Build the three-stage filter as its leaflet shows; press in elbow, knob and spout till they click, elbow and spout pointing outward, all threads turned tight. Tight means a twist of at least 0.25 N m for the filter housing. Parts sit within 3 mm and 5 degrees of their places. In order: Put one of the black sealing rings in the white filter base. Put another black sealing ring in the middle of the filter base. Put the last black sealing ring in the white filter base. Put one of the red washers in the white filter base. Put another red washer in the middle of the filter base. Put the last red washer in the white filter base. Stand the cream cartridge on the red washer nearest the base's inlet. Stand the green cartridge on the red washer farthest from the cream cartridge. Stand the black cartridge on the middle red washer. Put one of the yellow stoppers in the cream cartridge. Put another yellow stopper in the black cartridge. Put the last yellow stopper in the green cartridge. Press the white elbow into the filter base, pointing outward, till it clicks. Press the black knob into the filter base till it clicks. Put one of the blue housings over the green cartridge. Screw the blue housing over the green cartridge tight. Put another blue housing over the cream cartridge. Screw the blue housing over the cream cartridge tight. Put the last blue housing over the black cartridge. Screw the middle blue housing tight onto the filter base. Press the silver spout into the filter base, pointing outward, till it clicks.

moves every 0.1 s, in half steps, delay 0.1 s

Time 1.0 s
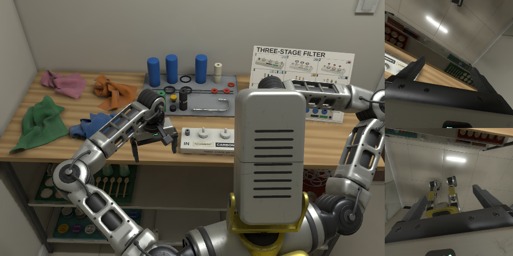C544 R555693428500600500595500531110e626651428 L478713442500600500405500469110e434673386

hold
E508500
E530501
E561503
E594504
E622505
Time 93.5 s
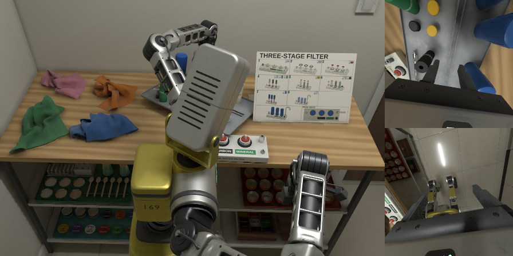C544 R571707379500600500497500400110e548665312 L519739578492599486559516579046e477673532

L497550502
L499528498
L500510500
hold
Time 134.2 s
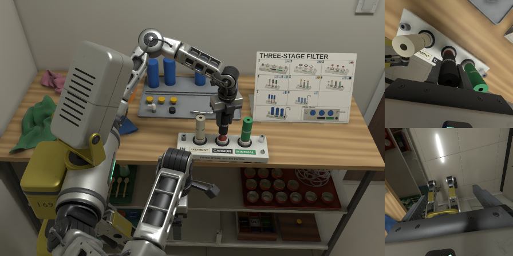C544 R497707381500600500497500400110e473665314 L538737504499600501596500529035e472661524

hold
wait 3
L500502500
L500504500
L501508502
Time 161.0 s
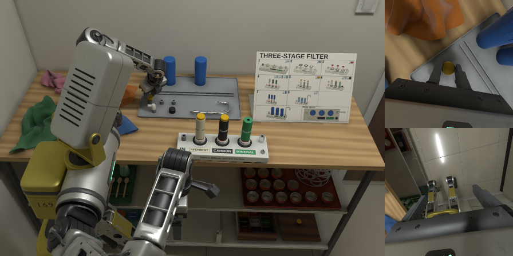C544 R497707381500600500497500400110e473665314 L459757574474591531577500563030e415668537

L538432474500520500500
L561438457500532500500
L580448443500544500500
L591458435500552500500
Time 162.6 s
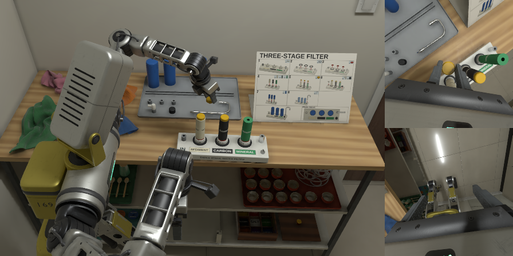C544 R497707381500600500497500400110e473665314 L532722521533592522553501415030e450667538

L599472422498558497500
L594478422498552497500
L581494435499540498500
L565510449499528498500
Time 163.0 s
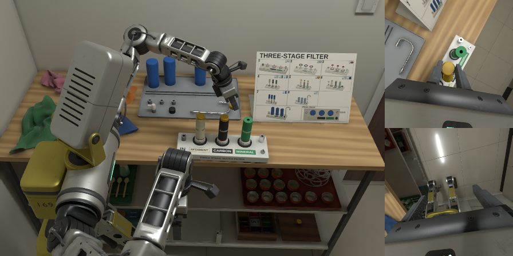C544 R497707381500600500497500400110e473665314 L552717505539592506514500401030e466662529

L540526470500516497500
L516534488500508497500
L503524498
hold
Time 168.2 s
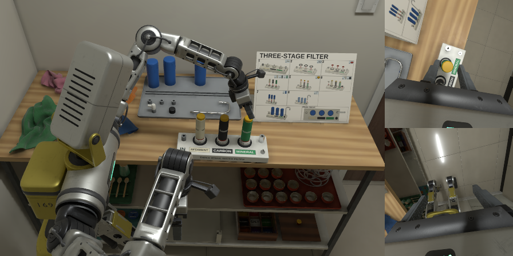C544 R497707381500600500497500400110e473665314 L562722503540592501503499400044e472654517

L469486518500500503500e471508531
L440488537499498506500e449522558
L417498552500496510500e432526566
L401506561501496512500e420524560
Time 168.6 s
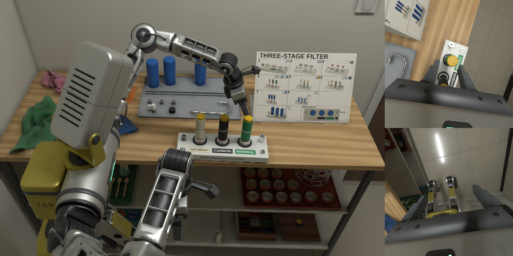C544 R497707381500600500497500400110e473665314 L553720509537593501504499400044e461658527

L392512563501496514500
L389516565499496518500
L387516566498496521500
L387516566498496521500
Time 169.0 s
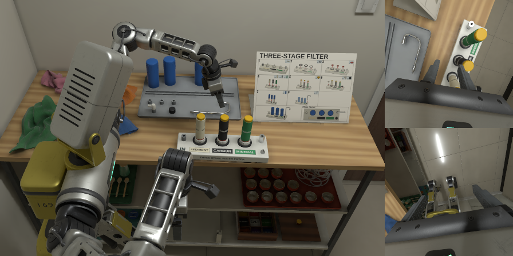C544 R497707381500600500497500400110e473665314 L530723522527596501507499400044e443665538

L386516565500494520500e420530520
L386516565500494523500e421510504
L386514565500494523500e423494490
L386514568500494523500e427486482
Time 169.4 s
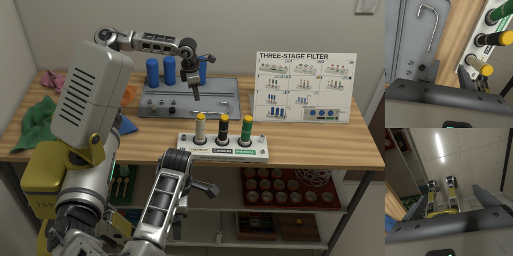C544 R497707381500600500497500400110e473665314 L506726536513599501510499401044e425669540

L386514568498494521500e432482476
L387520566497494520500
L391526564499496518500
L405538556499496516500
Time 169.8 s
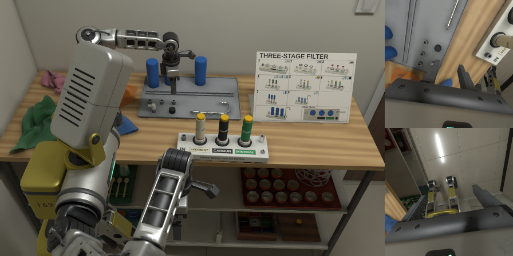C544 R497707381500600500497500400110e473665314 L483730550499600499514499401044e412667535

L422550546500496513500
L445564531500498510500
L463572517500498507500
L480564507
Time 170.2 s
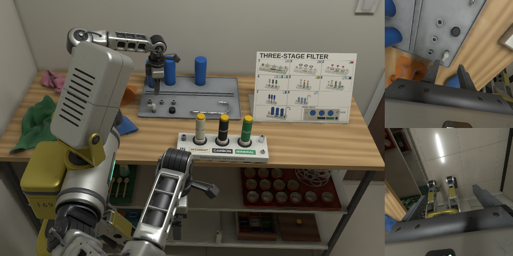C544 R497707381500600500497500400110e473665314 L468742558491600498516500401044e408668535

L492548503
L498528501
L500510500
hold
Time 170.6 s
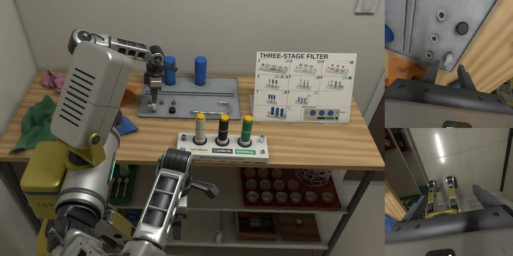C544 R497707381500600500497500400110e473665314 L466751559490599498516500401044e409669536

hold
hold
L497514500500500500492
L497532500
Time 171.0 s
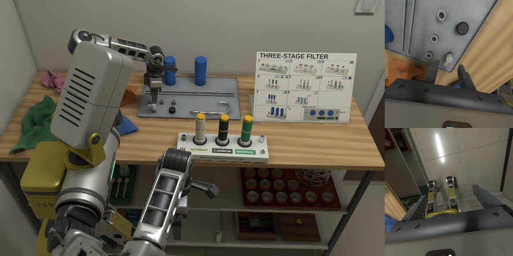C544 R497707381500600500497500400110e473665314 L466752559490599499516500401044e409669536

L497544500
L496546498
L496538498
L497526500
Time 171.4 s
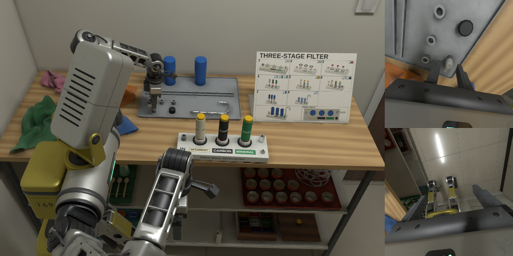C544 R497707381500600500497500400110e473665314 L465761558490599498516500401036e411671538

L498514501
hold
L500500500
hold
L500500500498500501464
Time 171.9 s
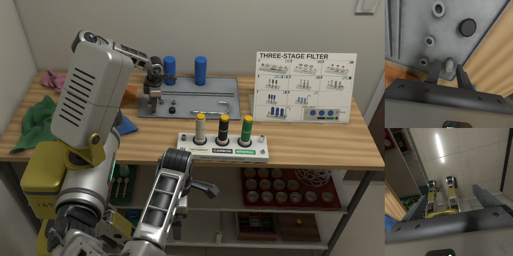C544 R497707381500600500497500400110e473665314 L465763558490599499516500401036e412672538

hold
hold
hold
hold
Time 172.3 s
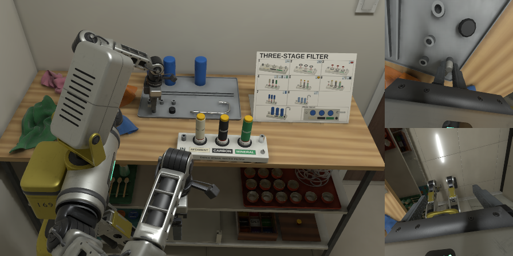C544 R497707381500600500497500400110e473665314 L465763558489599498516499401016e412672538

hold
L500484500
L500468500
L500462500
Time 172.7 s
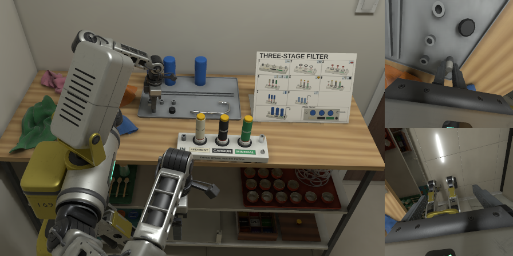C544 R497707381500600500497500400110e473665314 L465759558490599498516499401016e411671538

L500466500
L500478500
hold
hold
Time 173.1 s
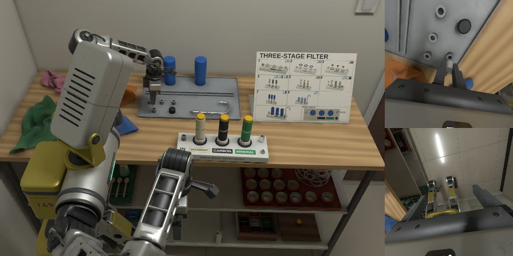C544 R497707381500600500497500400110e473665314 L465755558489599498516500401016e410669536

hold
hold
Le517474492
Le531456485
Le537452483
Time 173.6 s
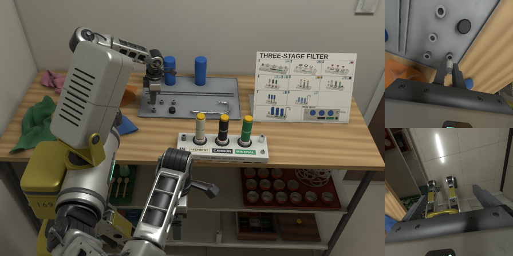C544 R497707381500600500497500400110e473665314 L465755558489599498516500401016e413664535

Le538456481
Le540458480
Le540462480
Le543466481
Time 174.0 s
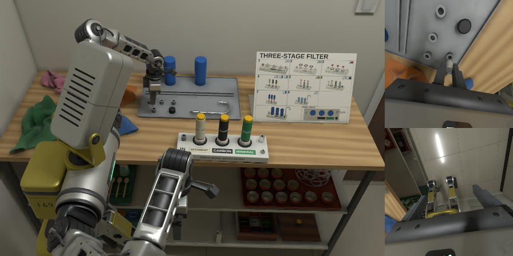C544 R497707381500600500497500400110e473665314 L465755558489599498516500401016e422656531

Le544468479
Le543472481
hold
hold
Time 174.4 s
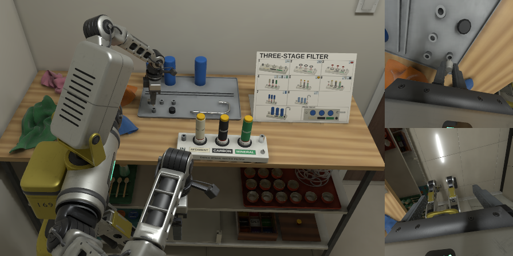C544 R497707381500600500497500400110e473665314 L465755558489599498516500401016e430650527

hold
L509490486
L521480467e496490488
L537476440e487494492
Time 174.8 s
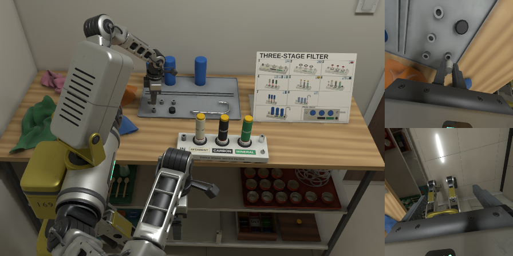C544 R497707381500600500497500400110e473665314 L467753555489599498516500401016e430649526

L553478418e482504503
L564482402e489520518
L570484396500502500500e500532530
L571486395e526524525
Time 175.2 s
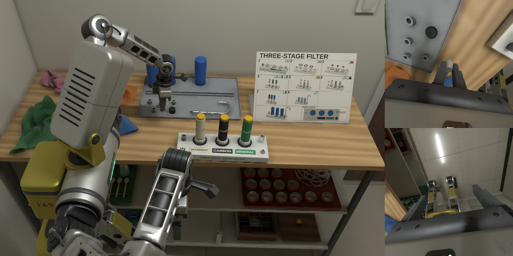C544 R497707381500600500497500400110e473665314 L480748535489599499515500401016e428652529

L570488393
L567492395497500500500
L561496405497502500500e571508502
L548502427e559518509
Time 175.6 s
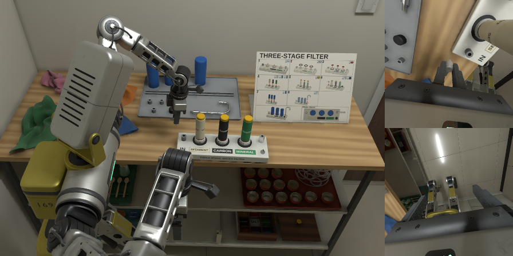C544 R497707381500600500497500400110e473665314 L495746513489599499514501401016e441654530

L531508452e542516506
L518508477
hold
hold
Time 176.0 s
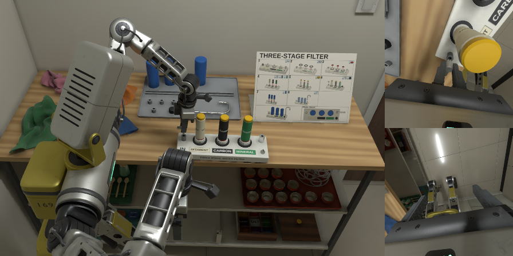C544 R497707381500600500497500400110e473665314 L499747507489599498514500401016e447656531

hold
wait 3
L499500498500496500500
L499502498500490500500
L499506498500490500500
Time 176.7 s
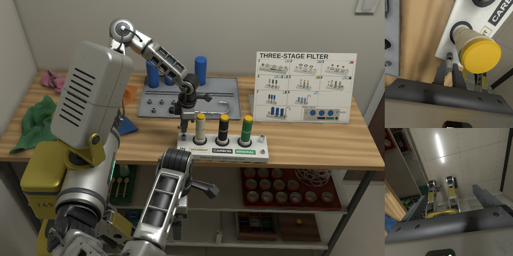C544 R497707381500600500497500400110e473665314 L499747507490599498516500401016e447655530

L500510500
L500512500
L500512500
L500512500
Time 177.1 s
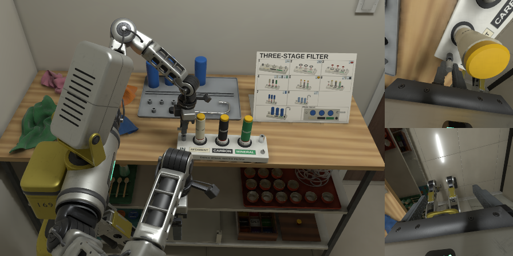C544 R497707381500600500497500400110e473665314 L499750507489599497520500402016e448656531

L500512500
L500512500
L500512500
L498512501
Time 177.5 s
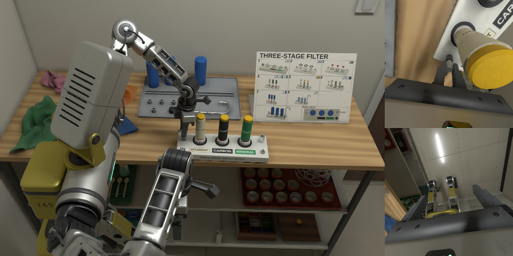C544 R497707381500600500497500400110e473665314 L499752507490599497519500402016e450657531

L498510501
L498506501
hold
hold
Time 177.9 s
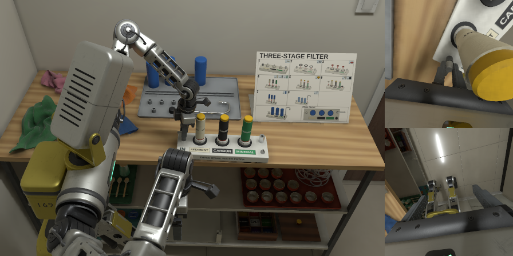C544 R497707381500600500497500400110e473665314 L499754507490599497520499402016e450657531

L500502500
L500506500
L500508500
L498512501
L498514501
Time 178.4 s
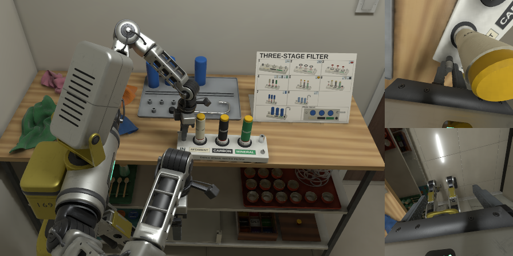C544 R497707381500600500497500400110e473665314 L499754507490599498520500402016e451657531

L498518501
L498518501
L498522501
L498524501
L501502502
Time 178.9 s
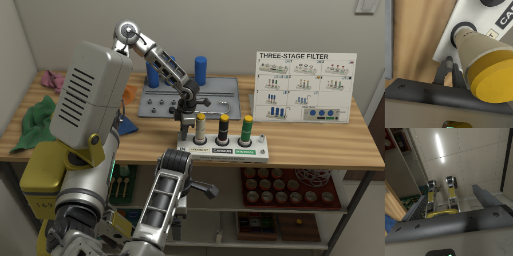C544 R496707381500600500497500400110e473665314 L499754507490599498519500402016e451657531

hold
hold
hold
hold
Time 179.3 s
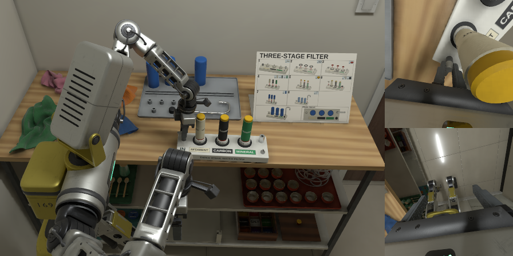C544 R497707381500600500497500400110e473665314 L499754507489599498519500402016e451657531

hold
L501498502
L501494502
hold
hold
hold
L500500500500500500500
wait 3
L500500500500500500525
hold
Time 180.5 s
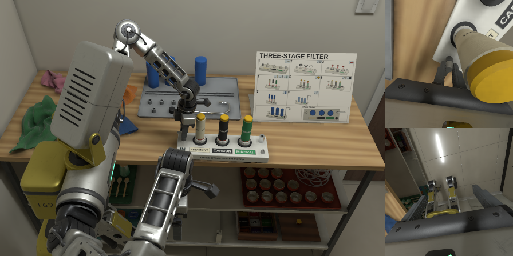C544 R497707381500600500497500400110e473665314 L499754507490599498519500402016e451657531

hold
hold
L500492500
L500474500500498500500
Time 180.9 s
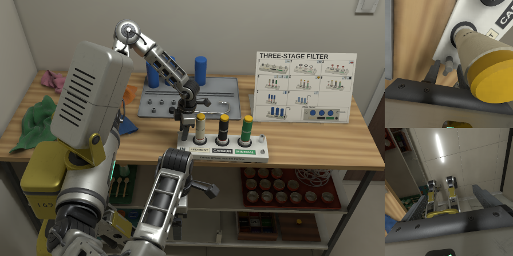C544 R497707381500600500497500400110e473665314 L499754507490599498519500402041e451657531

L499462506
L497460510500498500500
L494466525500494500500
L487478550499484498500
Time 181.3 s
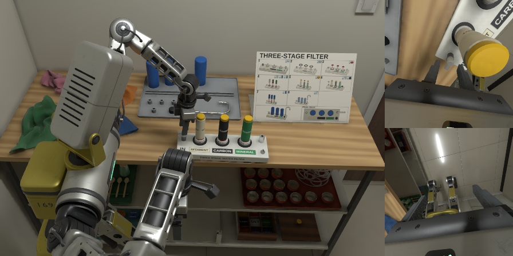C544 R497707381500600500497500400110e473665314 L499746508490599498521500402041e444655531

L481490574500470497500
L476498595504456495500
L473500605504446495500
L472504610505438494500
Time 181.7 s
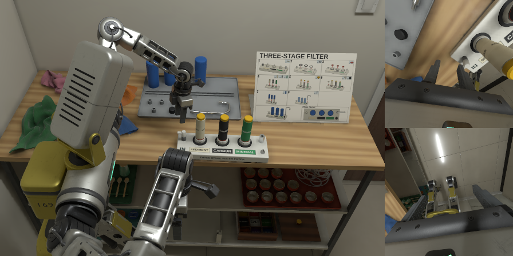C544 R497707381500600500497500400110e473665314 L494744525494600496545499411041e433656532

L472508610506436495500
L473514608506440495500
L474522599508448497500
L480532580506462498500
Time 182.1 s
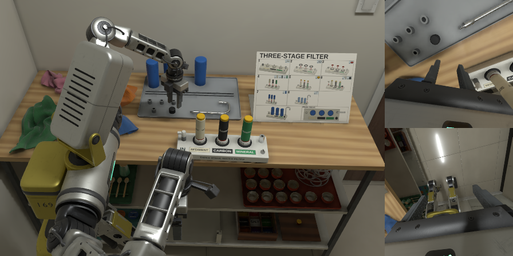C544 R497707381500600500497500400110e473665314 L488746548499600498579499439041e428656532

L486538555504476499500
L493540528502486499500
L497534510
hold
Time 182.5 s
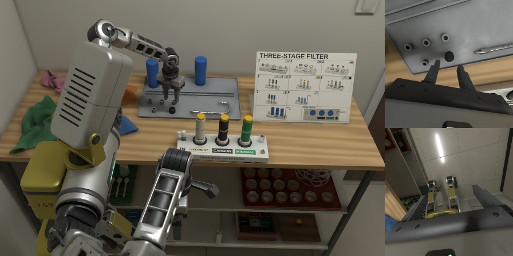C544 R497707381500600500497500400110e473665314 L486754558500600499588499453041e430660535

L500504500
hold
hold
hold
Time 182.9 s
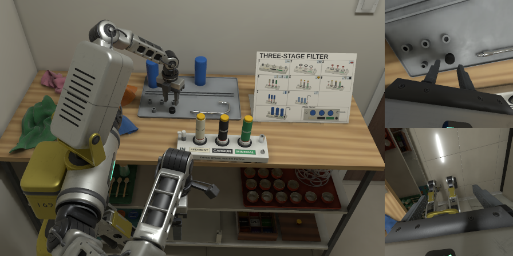C544 R497707381500600500497500400110e473665314 L486756558500600500588500453041e430660535

L503516500
L504534499501500502500
L503546498
L502548499
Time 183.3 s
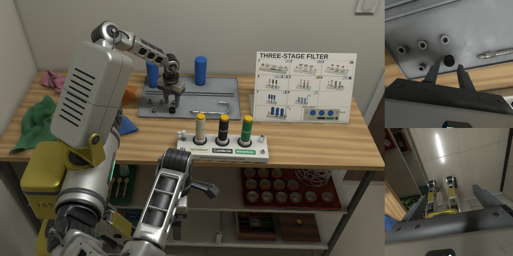C544 R497707381500600500497500400110e473665314 L486762558500600500588500453041e433663537

L500540500
L500526500
L500512500
hold
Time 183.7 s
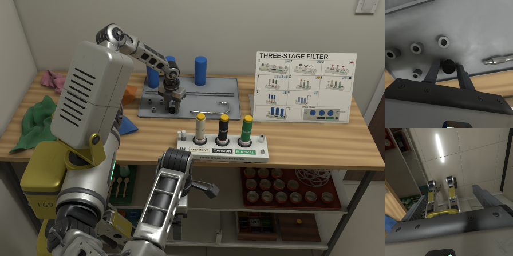C544 R497707381500600500497500400110e473665314 L486768558500600500588500453041e435666539

L500500500
hold
L500500500500502500477
hold
L500500500500500500500
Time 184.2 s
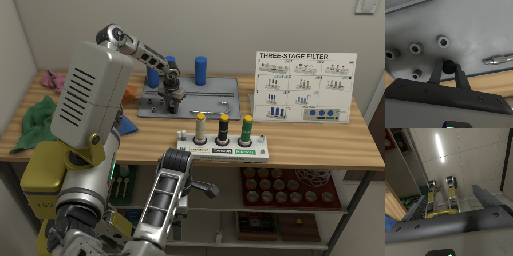C544 R497707381500600500497500400110e473665314 L486768558500600500588500453028e435666539

hold
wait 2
L500486500
L500472500
L502454499
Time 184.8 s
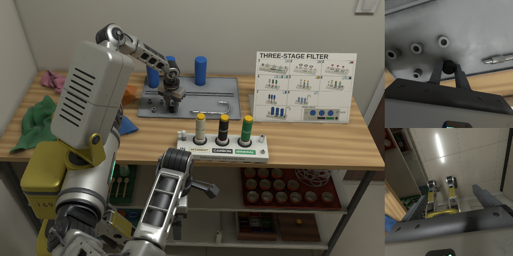C544 R497707381500600500497500400110e473665314 L486765558500600500588500453028e434664538

L500444500
L500450500
L500464500
L500482500
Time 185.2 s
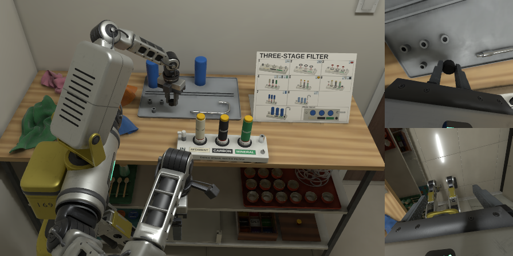C544 R497707381500600500497500400110e473665314 L486755558500600500588500453028e431660535

L500494500
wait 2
B504500500
B515500500
B531500500
